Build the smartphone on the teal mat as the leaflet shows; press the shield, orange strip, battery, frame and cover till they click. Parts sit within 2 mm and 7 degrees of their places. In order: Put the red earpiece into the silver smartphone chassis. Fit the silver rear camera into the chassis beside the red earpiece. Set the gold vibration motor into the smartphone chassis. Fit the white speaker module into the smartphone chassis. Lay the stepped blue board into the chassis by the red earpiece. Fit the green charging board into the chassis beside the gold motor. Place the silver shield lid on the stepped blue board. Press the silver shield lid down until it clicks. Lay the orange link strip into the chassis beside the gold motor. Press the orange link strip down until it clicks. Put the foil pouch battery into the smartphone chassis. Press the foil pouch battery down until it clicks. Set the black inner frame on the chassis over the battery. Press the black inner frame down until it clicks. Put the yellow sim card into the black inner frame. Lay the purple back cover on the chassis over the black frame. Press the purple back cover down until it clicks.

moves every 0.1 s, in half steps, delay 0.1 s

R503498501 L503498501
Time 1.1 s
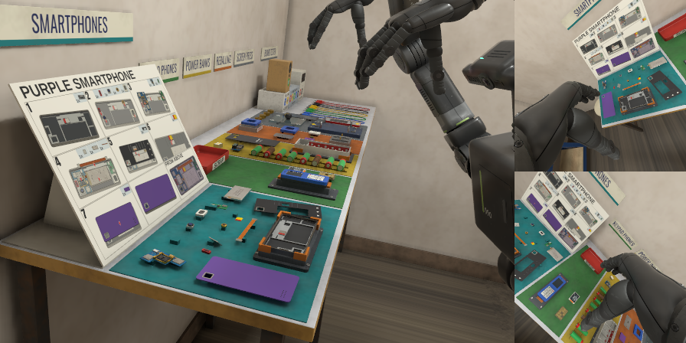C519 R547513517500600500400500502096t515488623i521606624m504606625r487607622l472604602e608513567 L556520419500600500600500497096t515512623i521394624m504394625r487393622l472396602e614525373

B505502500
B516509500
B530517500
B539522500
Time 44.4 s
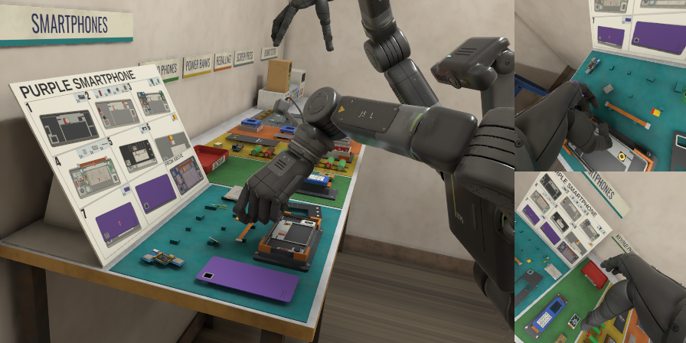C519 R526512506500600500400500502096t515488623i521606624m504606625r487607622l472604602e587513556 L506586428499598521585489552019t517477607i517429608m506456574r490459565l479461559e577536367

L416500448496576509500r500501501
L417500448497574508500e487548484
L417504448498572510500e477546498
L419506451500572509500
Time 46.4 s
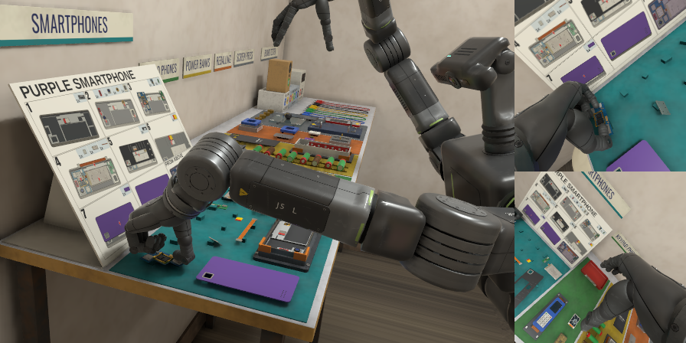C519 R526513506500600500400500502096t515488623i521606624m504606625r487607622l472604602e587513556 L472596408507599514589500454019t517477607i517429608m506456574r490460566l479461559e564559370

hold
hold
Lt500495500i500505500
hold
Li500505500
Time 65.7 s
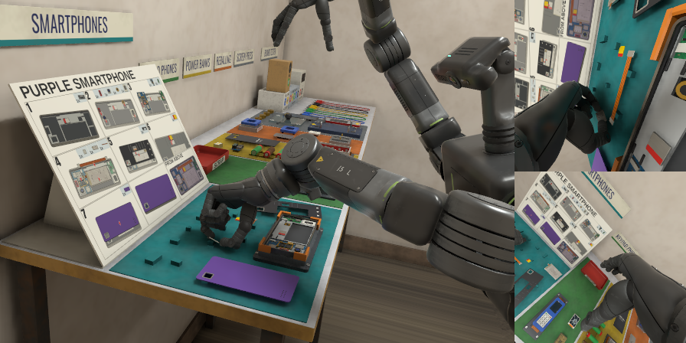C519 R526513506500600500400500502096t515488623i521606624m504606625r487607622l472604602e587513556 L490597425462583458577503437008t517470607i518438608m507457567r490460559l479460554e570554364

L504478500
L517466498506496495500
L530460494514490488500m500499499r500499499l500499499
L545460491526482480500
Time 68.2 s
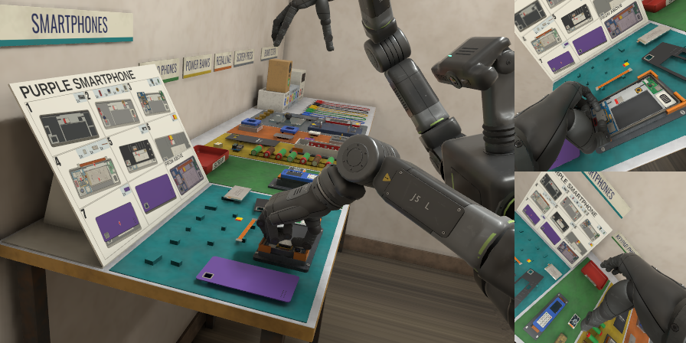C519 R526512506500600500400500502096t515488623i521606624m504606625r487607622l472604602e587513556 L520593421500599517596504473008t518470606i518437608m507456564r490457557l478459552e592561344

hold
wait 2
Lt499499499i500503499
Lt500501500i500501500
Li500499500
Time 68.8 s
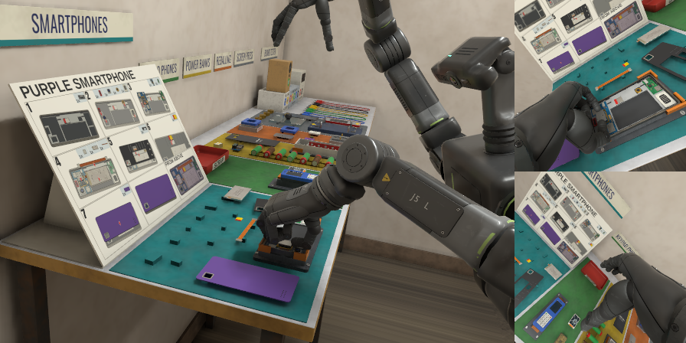C519 R526513506500600500400500502096t515488623i521606624m504606625r487607622l472604602e587513556 L520593421501599517596504473009t517470606i518437609m507456564r490457557l478459552e592561344

Lt500502500i500498500
Lt500503500i500497500
Lt500504500i500496500
hold
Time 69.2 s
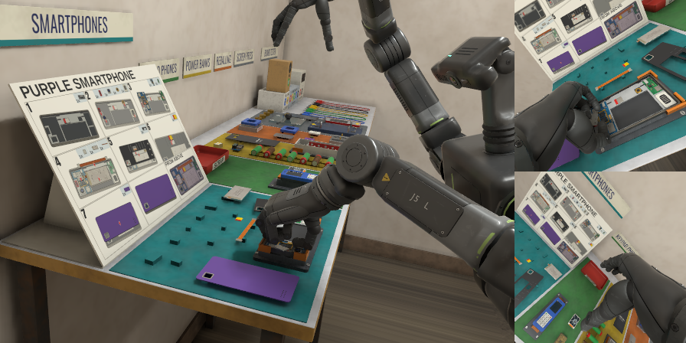C519 R526513506500600500400500502096t515488623i521606624m504606625r487607622l472604602e587513556 L520592421501599517596504473013t517473606i518434609m507456564r490457557l478459552e592561344

Lt500502500
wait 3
L504496503499500498500t499501501
L513496507496498493500
L524496512495496485500
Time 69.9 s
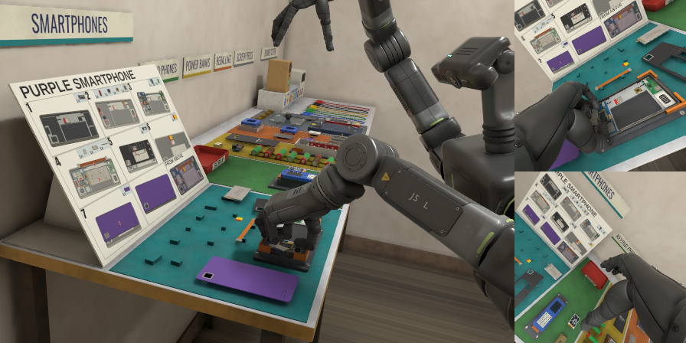C519 R526513506500600500400500502096t515488623i521606624m504606625r487607622l472604602e587513556 L521592421503599516596502473016t517476607i518433609m507456564r490457557l478459552e591561345

L530496516492494479500t500498500m500501503r500500502l500501502
L530498514492494479500m500500506l501502503
L519500511495496487500m500500506r500503504l500501502
L509504504i499500499m500500506r500501503l501502503
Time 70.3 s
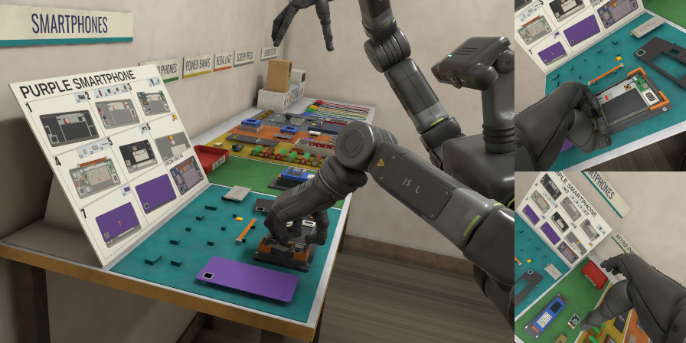C519 R526513506500600500400500502096t515488623i521606624m504606625r487607622l472604602e587513556 L527593423514598512597489477014t517474607i518433609m507456570r490459560l478460554e588558348

Ll501502503e499492503
L503502501m500500503r500500502
L502498499r500500502l500500502
L501498497
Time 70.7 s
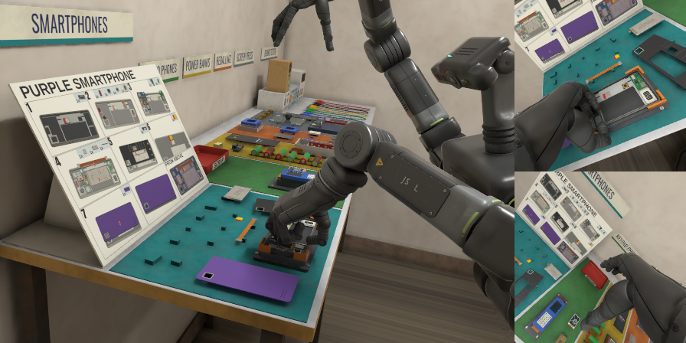C519 R526513506500600500400500502096t515488623i521606624m504606625r487607622l472604602e587513556 L527593423515598512597488477014t517473607i517433608m507456574r490459563l479462557e588557347

L499498494r500500502
L499498494l500499501
Lt500500499
L501498497r500501501
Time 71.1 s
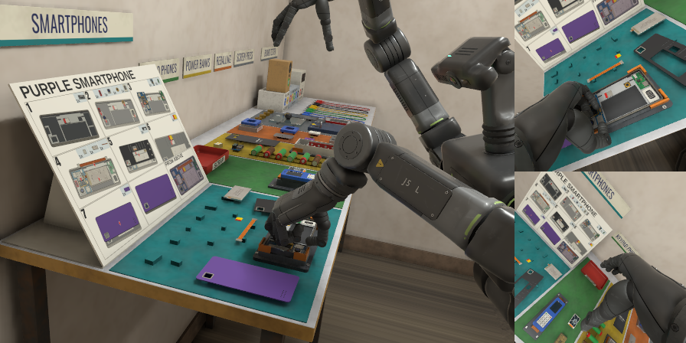C519 R526513506500600500400500502096t515488623i521606624m504606625r487607622l472604602e587513556 L526593422515598512597488477014t517473607i517433607m507456574r490459565l479461559e589557347

L500494500
L501490502
L502488504
L504488503
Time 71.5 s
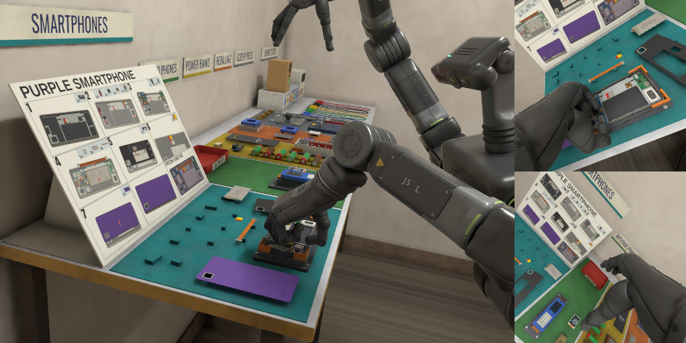C519 R526513506500600500400500502096t515488623i521606624m504606625r487607622l472604602e587513556 L526592422515598512597488477014t517473606i517433608m507456574r490460566l479461559e589557347

Ll500500501
hold
L501496502
hold
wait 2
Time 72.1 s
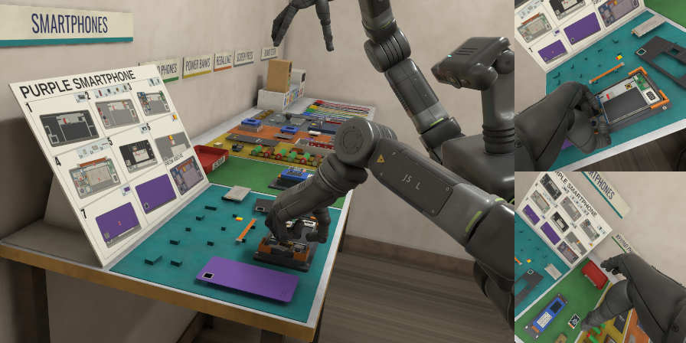C519 R526513506500600500400500502096t515488623i521606624m504606625r487607622l472604602e587513556 L526591422515598512597488477014t517473606i517433608m507456574r490460566l478461560e589557347

L502490499499492503500t500498500i500503500
L500482496500482504500t500499500i500502499l500500499
L496476493499464507500t501496500i501504499m500500497r500500498l501500497
L495480491498450510500t500501500i500501500m499500500r499500500l501500500
L495486491496440513500t500499500i500502500m500500499r500499499l501500500
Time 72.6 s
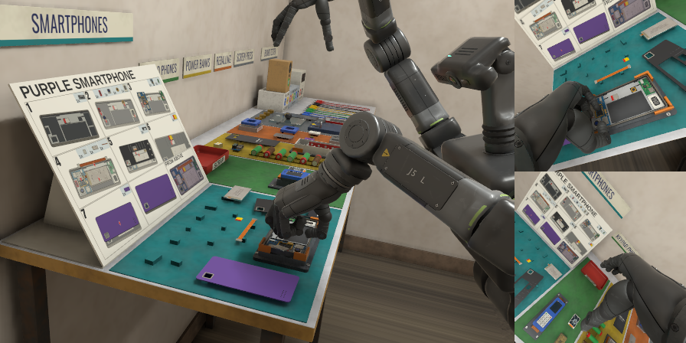C519 R526512506500600500400500502096t515488623i521606624m504606625r487607622l472604602e587513556 L525588421509599514599492493010t517471606i518436607m507456573r490460565l479461558e589555348

L495490489495434516500i500499501m500500502r500500501l500500501
L495490489495432516500i500501500m500500501e474470529
L494492492494432514500i500499500r500500501l500500501e465466538
L494496492490434512500e457464548
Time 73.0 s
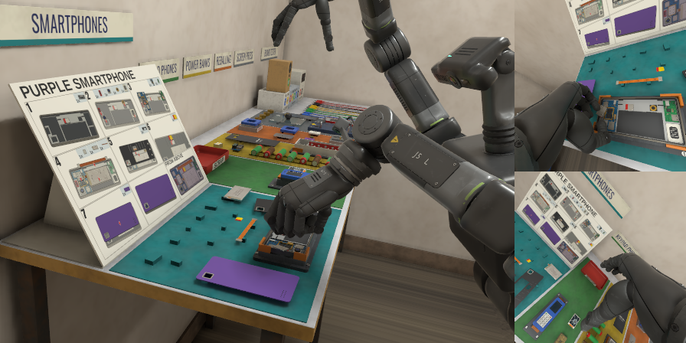C519 R526513506500600500400500502096t515488623i521606624m504606625r487607622l472604602e587513556 L523586418493599512593502538009t517471606i518436607m506457574r490460566l479461559e584550353

L492498493489434510500e452466556
L492500493489438510500e459456561
L493502495489446510500e470448560
L496508496492464506500e481462546
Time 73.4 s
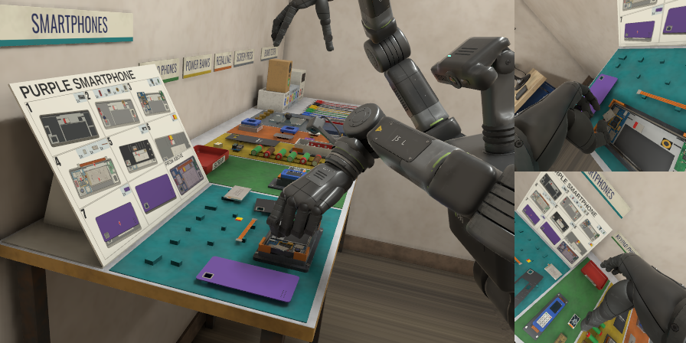C519 R526513506500600500400500502096t515488623i521606624m504606625r487607622l472604602e587513556 L521587416483599499567512573010t517470606i518435607m506456574r490460566l479461560e577541364

L499512498495480503500e489476528
L501510497498490501500
L502504499
hold
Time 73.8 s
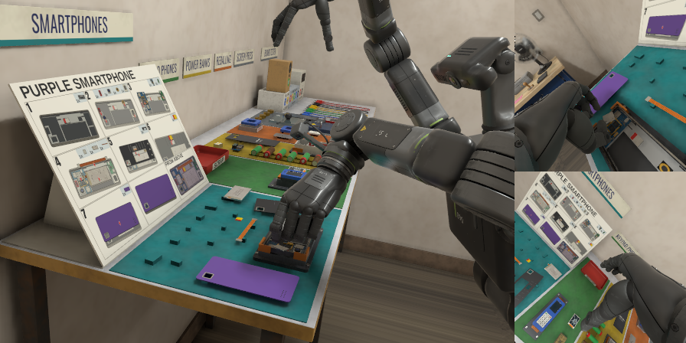C519 R526513506500600500400500502096t515488623i521606624m504606625r487607622l472604602e587513556 L520589415481598494556516581010t517470606i518435607m506456574r490460566l479461560e575538367

hold
hold
L499502503499500498500
L496508506e495492512
L495514507498498496500e493488517
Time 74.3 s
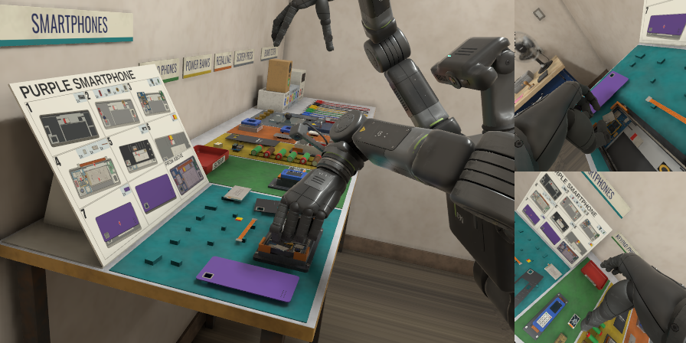C519 R526512506500600500400500502096t515488623i521606624m504606625r487607622l472604602e587513556 L520590415482598493556516581010t517470606i518435607m506456574r490460566l479461560e575538368

L495514507e494490514
L497512504e496496509
L500508500
hold
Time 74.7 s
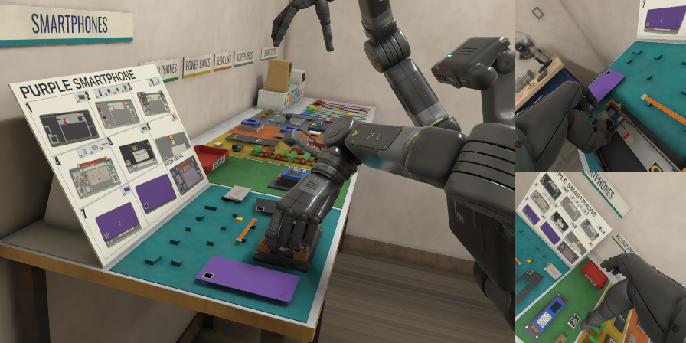C519 R526513506500600500400500502096t515488623i521606624m504606625r487607622l472604602e587513556 L519593416484598493556515582010t517470606i518435607m506456574r490460566l479461560e574536370

L503500501
Lt500498501i500502501
Lt500496501i500504501
Li500505500
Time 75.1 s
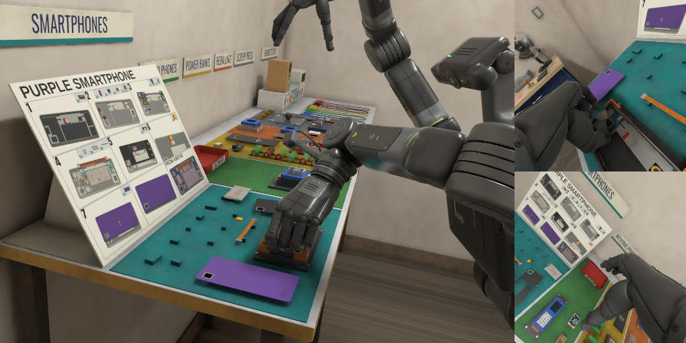C519 R526512506500600500400500502096t515488623i521606624m504606625r487607622l472604602e587513556 L519593416483598493556515582008t517470606i518436608m506456574r490460566l479461560e574536370

Lt500497500i500506500
Lt500498500i501506500
Lt500502499i500501499
Lt501499498i501503497m500500498r500500498l500500498
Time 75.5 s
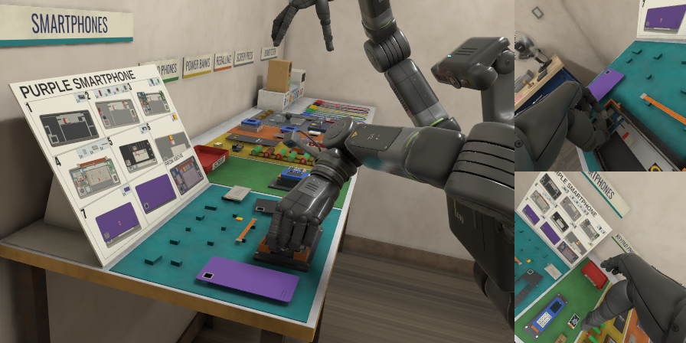C519 R526513506500600500400500502096t515488623i521606624m504606625r487607622l472604602e587513556 L519593416483598493556515582004t517468607i518440609m506457574r490460566l479461560e574536370

Lt501497498m500500497r500500497
Li501504499m500500497r500500497l501500497
Lt500497499m500500497r500500497
Lm500500497r500500497l501500497
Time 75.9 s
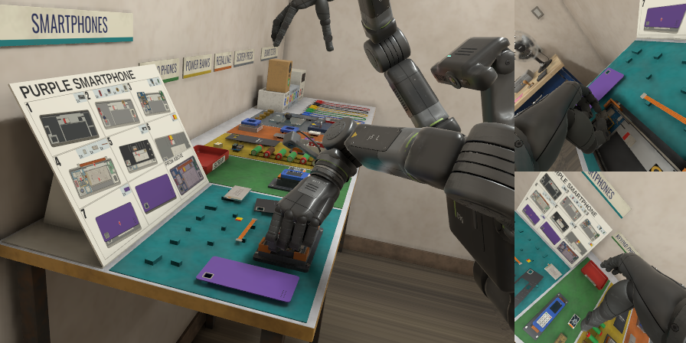C519 R526513506500600500400500502096t515488623i521606624m504606625r487607622l472604602e587513556 L519593416484598493556515582004t518467606i519440608m506456571r490460563l479461557e574536370

Li500504498m500500497r500500497
hold
Lm500500497r500499498l500499498
L503494501500498500500
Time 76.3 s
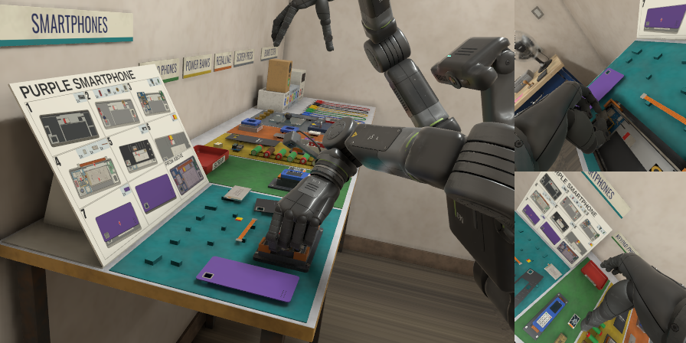C519 R526513506500600500400500502096t515488623i521606624m504606625r487607622l472604602e587513556 L519593416483598493556515582004t518468607i518441608m506456567r491460560l479461554e574536370

L504486503502496499500
L504480507504488500500m500499499r499499499l500499499e498486514
L507482510507474501500e497474529
L509488513510462502500e492472538
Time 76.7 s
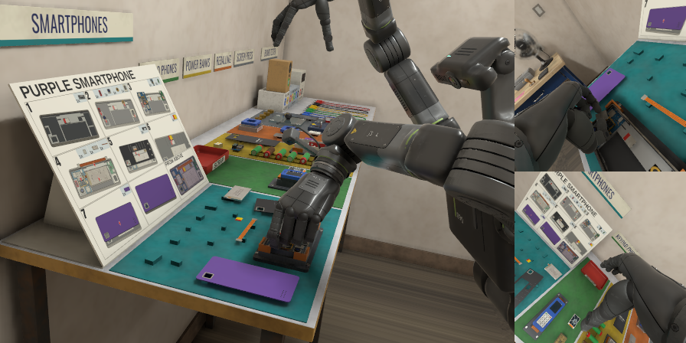C519 R526512506500600500400500502096t515488623i521606624m504606625r487607622l472604602e587513556 L519591417484599494551514585004t518468607i518441608m506456565r490459558l479459553e574534373

L511494517513456503500r500499499e493468544
L508498516513460503500e493474539
L507504510508472503500e493488526
L505508506504484500500e491500513
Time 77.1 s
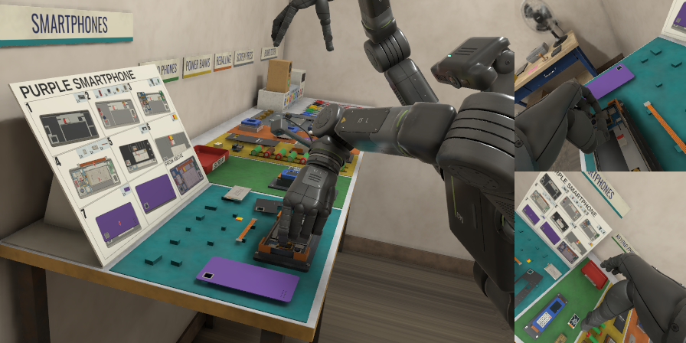C519 R526513506500600500400500502096t515488623i521606624m504606625r487607622l472604602e587513556 L521590420484599497526507596004t518468607i518441608m506455565r490458558l479459552e573529380

hold
hold
hold
L502502499504502503500
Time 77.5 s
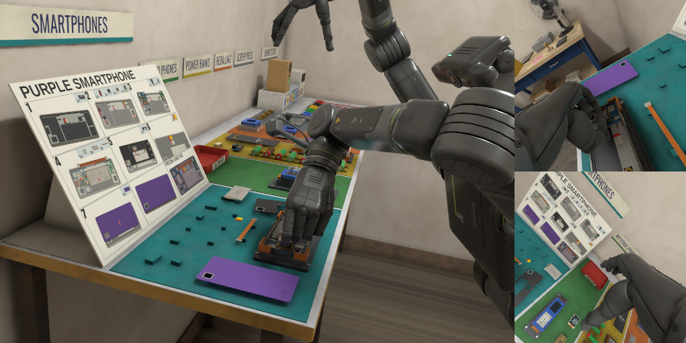C519 R526513506500600500400500502096t515488623i521606624m504606625r487607622l472604602e587513556 L521591421484599498521506598004t518468607i518441608m506455565r490458558l479459552e572529380

L504506498506504504500
L504506498
L502504499
hold
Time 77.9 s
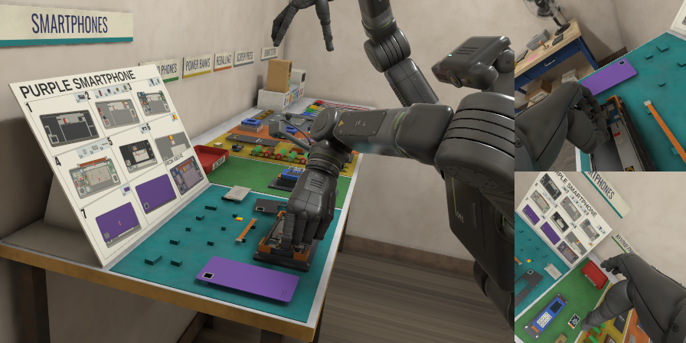C519 R526513506500600500400500502096t515488623i521606624m504606625r487607622l472604602e587513556 L521593421482598501523503597004t518468607i518441608m506455565r490458558l479459552e573530378

hold
L503498501
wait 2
Lt500498499i500502499
Lt499500500i500501500
Lt500501500i500499500
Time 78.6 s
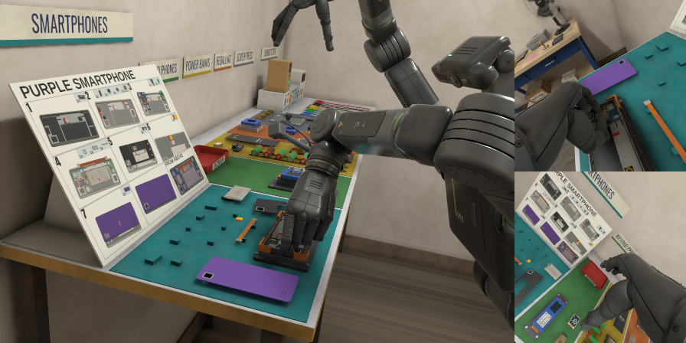C519 R526513506500600500400500502096t515488623i521606624m504606625r487607622l472604602e587513556 L521593421482598501523504597004t518468607i518441608m506455565r490458558l479459552e572530378

Lt500502500i500498500
Lt501503500i500497500
Lt500502500i499496500m500501504r500500502l500501502
Lm500500506r500500504l500501503
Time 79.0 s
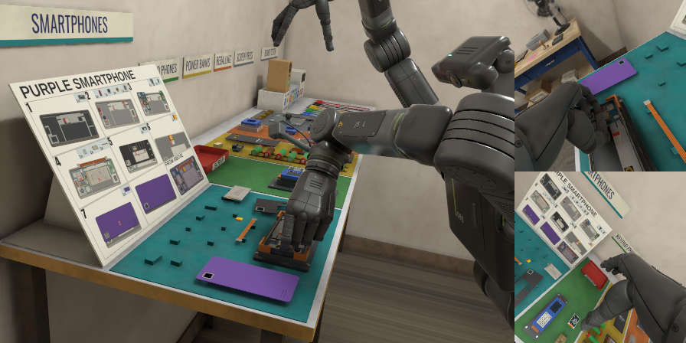C519 R526513506500600500400500502096t515488623i521606624m504606625r487607622l472604602e587513556 L521593421483598501523504597008t518470607i518438608m506455565r490458558l479459552e572530378

Lm500501507r500501503
Lm500500505
Lr500500502l500500502
Lm500500502r500500502
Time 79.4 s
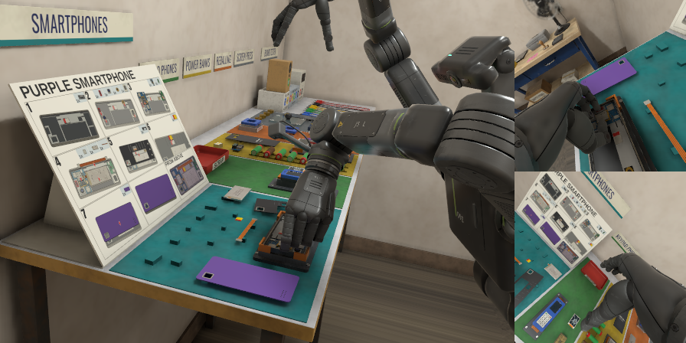C519 R526513506500600500400500502096t515488623i521606624m504606625r487607622l472604602e587513556 L521593421483598501523504597009t517471607i517436608m506456573r490459561l478460556e572530378

Lr500500502
Lr500500502l500500502
Lr500500502
L502494499
L502490499t500497500i500503500r500501502l501501501
L502490499499500494500t500495500i501505500l501501501
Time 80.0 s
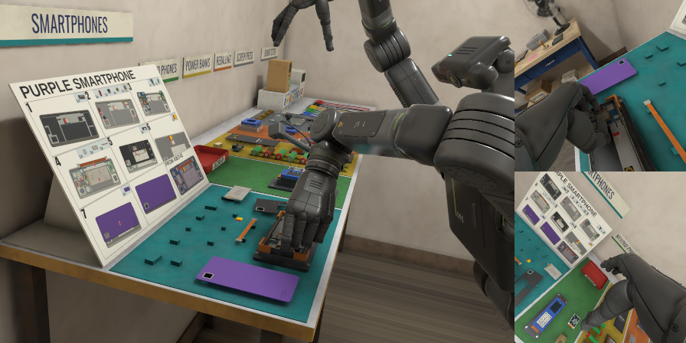C519 R526513506500600500400500502096t515488623i521606624m504606625r487607622l472604602e587513556 L521593421483598501523504597009t517471607i517436608m506457574r490459565l478460559e573530378

L501494502500500487500i501506500
L501498502500500482500i501506500
L501498502500500482500t500498500i500506500
L501498502499500485500i500506500
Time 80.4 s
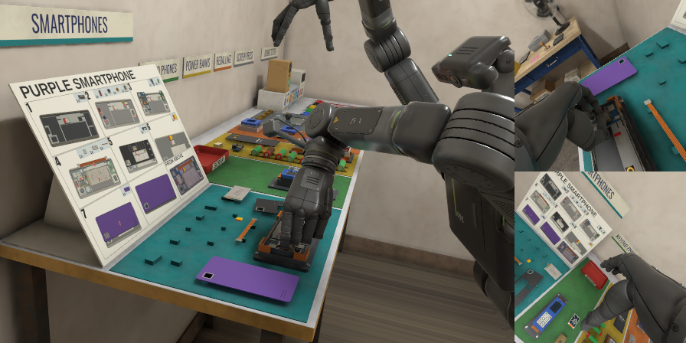C519 R526513506500600500400500502096t515488623i521606624m504606625r487607622l472604602e587513556 L521592421491600501523501597001t517466607i519443608m506457574r490460566l479461559e571530380

L501498502499500485500t500498499i501506499
L500500500499500489500t500497500
L502504499t500497500
L502512499t500497500
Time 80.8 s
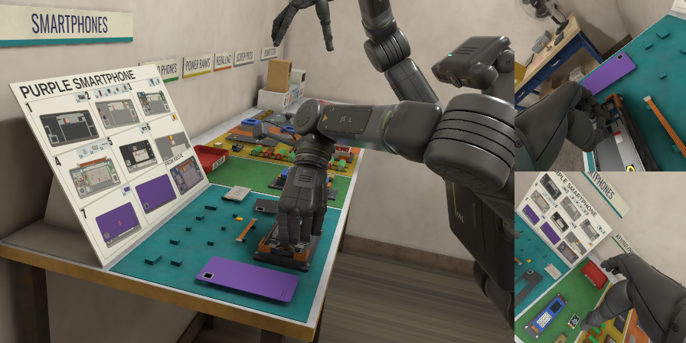C519 R526513506500600500400500502096t515488623i521606624m504606625r487607622l472604602e587513556 L522592421501600500523500597000t517463607i519449608m506457574r490460566l479461559e570531381

L502518499t500496500
L503522501t500495500
L502528499
L502528499t501501500i500500501
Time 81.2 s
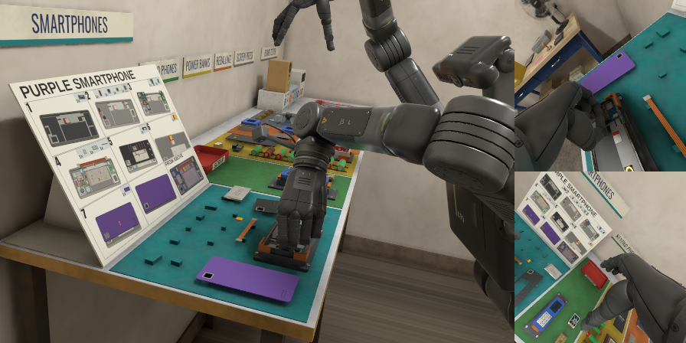C519 R527512507500600500400500502096t515488623i521606624m504606625r487607622l472604602e587513556 L522594421499600500523500597000t517460606i520448607m506457574r490460566l479461559e570532381

Lt501499499i500502500m500500499r500500499l500500499
Lt501498499i500503500m500500497r500500497l500500497
Ll501500497
Lt501497500m500500497r500500497
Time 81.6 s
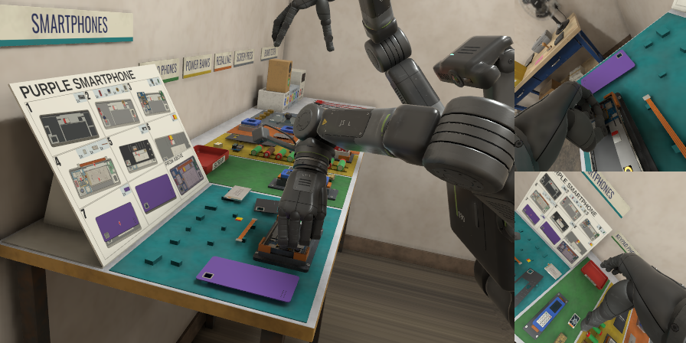C519 R526513507500600500400500502096t515488623i521606624m504606625r487607622l472604602e587513556 L521594421499600499523501597000t517461605i520450605m506457572r490460564l479461558e569532381

Lm500500497r500500497l501499498
L502512499
L502492499m500500497r500500497l500500498
L496476504502514499500t501498500i500501501m500500498r500500499e511486499
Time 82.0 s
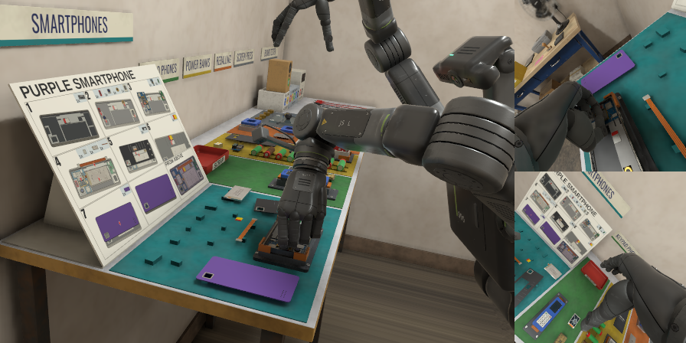C519 R526513507500600500400500502096t515488623i521606624m504606625r487607622l472604602e587513556 L521594421500600500523500597000t517461605i520450606m507456568r490460561l479460555e569532381

L486462516502540504500t500501500i499496501m500500502r500500502l500500501e518482491
L481460525503562505500t500505501i499491501m500500502r500500502l500500502e520488478
L478472527504572507500t500506501i499490501m500500502r499499504l499499504e519502466
L474486524505576506500m500500502l500500503e518512460
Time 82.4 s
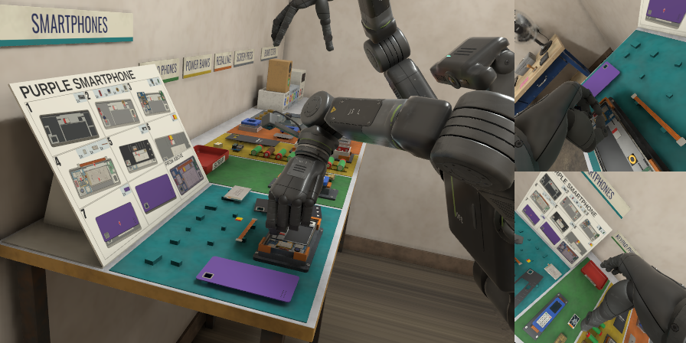C519 R527512506500600500400500502096t515488623i521606624m504606625r487607622l472604602e587513556 L517587425498600502556500583001t517465606i518441608m507456570r490460563l478460557e573530378

L471494526507578505500r500500502e517522453
L472498525507576505500m500500504r500500502e514530453
L472500525507576505500l500500501e512534453
L472502525509576504500r500500501e508540458
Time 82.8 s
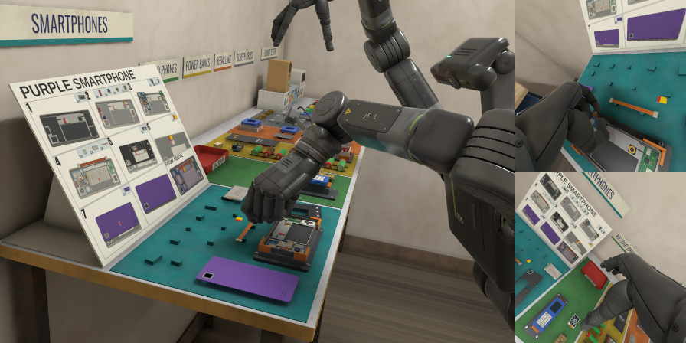C519 R526512506500600500400500502096t515488623i521606624m504606625r487607622l472604602e587513556 L511587430497600507590500543004t517467607i518438608m507457574r490459566l478461559e576535369

L472504525508578503500e505544462
L472510525510574502500e498548470
L471514523509570500500e492546479
L477518521507556501500e488538490
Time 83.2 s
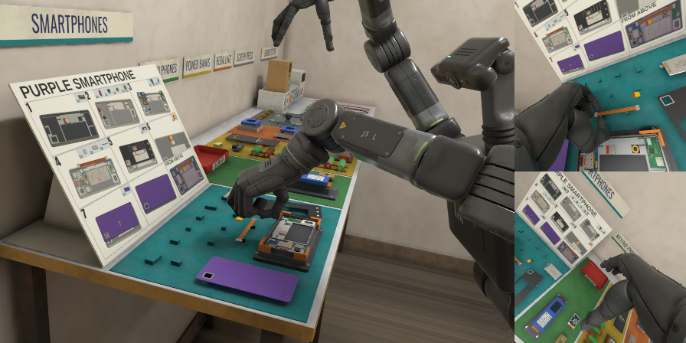C519 R526512506500600500400500502096t515488623i521606624m504606625r487607622l472604602e587513556 L506589435502599513600499493004t517467607i518438608m507457574r490459566l478460559e577543363

L487524513504534500500
L494524510503516501500
L498512505
hold
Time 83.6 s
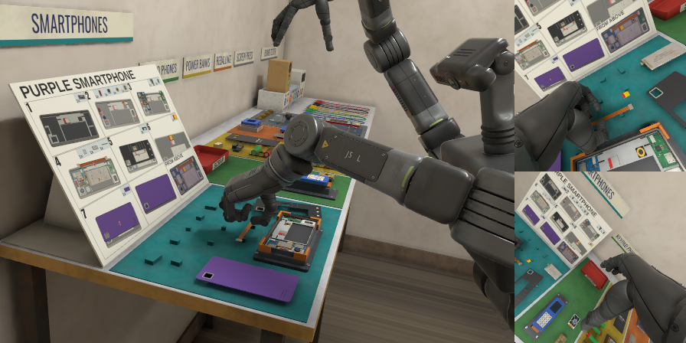C519 R526512506500600500400500502096t515488623i521606624m504606625r487607622l472604602e587513556 L503593437503599515597500477004t517467607i518438608m507457574r490459566l478460559e575547362

hold
hold
L502504504
L504510507
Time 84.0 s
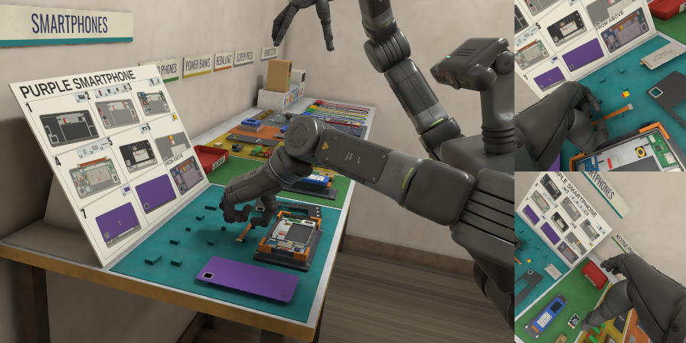C519 R526512506500600500400500502096t515488623i521606624m504606625r487607622l472604602e587513556 L503593437503599515597500477004t517467607i518438608m507457574r490459566l478460559e575547362

L505514509
L505516509499500498500
L503514505
L502510504
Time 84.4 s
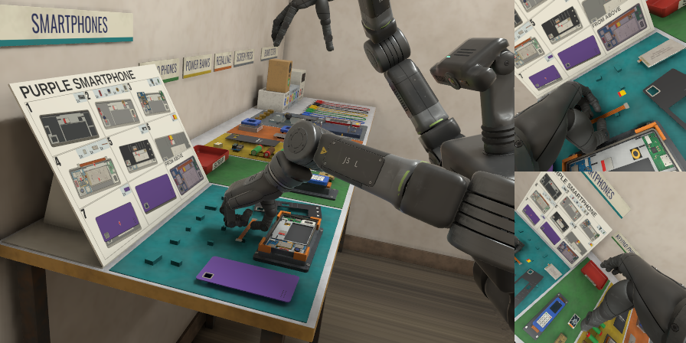C519 R526512506500600500400500502096t515488623i521606624m504606625r487607622l472604602e587513556 L504596439504599515597499477004t517467607i518438608m507457574r490459566l478460559e574548363

hold
L503500501
hold
Lt500495500i500505500
hold
